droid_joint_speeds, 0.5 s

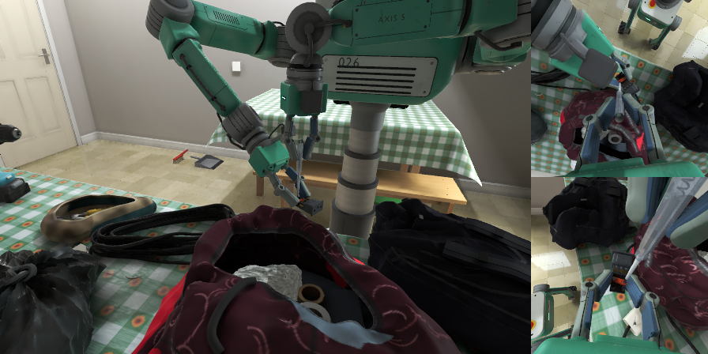R joints 110 39 37 120 -38 12 130, 480 -116 115, 37 73 -57, 89 -45 -1, 24. L joints 103 -9 80 68 -74 -83 -70, 488 -117 217, 0 0 -100, -57 82 0, 11. Torso joints 323. Base. Camera 1013 -6 421, -85 -30 -43, -33 94 1

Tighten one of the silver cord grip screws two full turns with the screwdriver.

[0.00, 0.00, 0.00, 0.00, 0.00, 0.00, 0.00, 1.00, -0.08, 0.01, 0.11, 0.00, -0.13, -0.08, -1.98, 1.00, 0.000, 0.000, 0.000, 0.000]
